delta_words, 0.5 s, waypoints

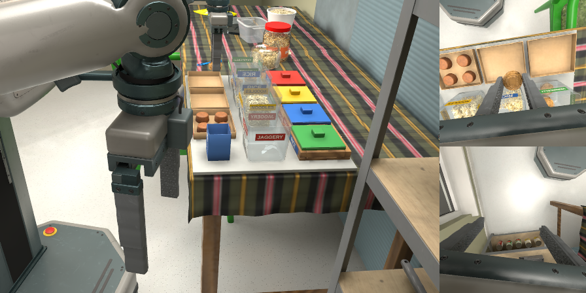R -67 362 401, 0 100 0, 17 0 99, 128. L 6 469 1251, 0 100 0, -10 0 99, 43. Base. Camera 607, 2 52 85, 100 -4 0

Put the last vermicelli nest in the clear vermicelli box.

R right 0 L right 79 up 13 away 119 tipaway 0 close 2 B500500500
